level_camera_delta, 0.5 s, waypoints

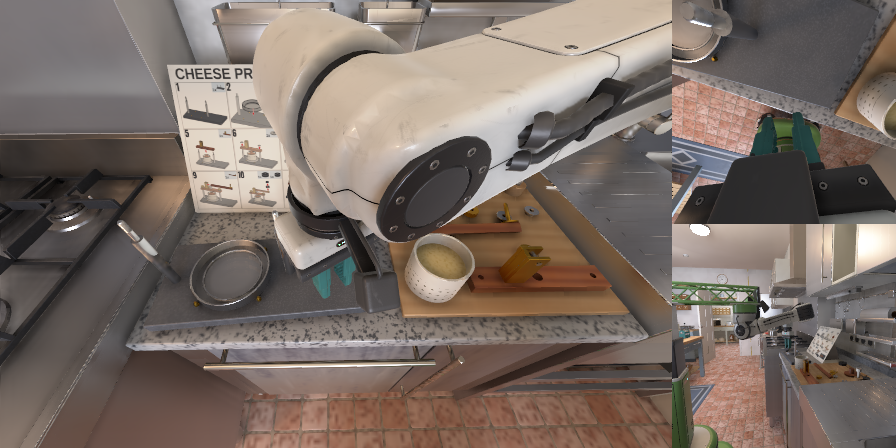R -5 280 158, 0 100 1, 84 -1 54, 22. Base. Head -14 48. Camera 410, 0 74 67, 100 0 0

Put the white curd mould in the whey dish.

R633508562499555501500 B500500500
